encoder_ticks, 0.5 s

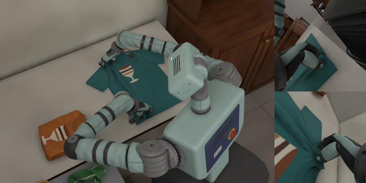R joints 73 35 -38 57 94 -70 -30, 706 -140 14, 20 -7 -98, 38 92 1, 24, tips 13 23 104, 17 58 105, 4 60 105. L joints 81 45 -76 119 102 -59 -8, 356 -15 12, 0 0 -100, 34 94 0, 17, tips 14 -30 101, 18 -56 104, 3 -63 104. Torso joints 145. Base. Camera -154 646 1331, 38 -46 -80, -76 -65 1
2874,2442,1620,2696,3123,1247,1703,24,13,23,104,17,58,105,4,60,105,2965,2560,1181,3404,3209,1376,1957,17,14,-30,101,18,-56,104,3,-63,104,145,0,0,2048

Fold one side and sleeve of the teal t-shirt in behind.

2873,2441,1620,2694,3122,1248,1702,42,12,13,105,18,65,106,4,63,106,2965,2559,1181,3404,3209,1376,1957,4,14,-34,102,18,-50,103,3,-54,103,145,0,0,2048
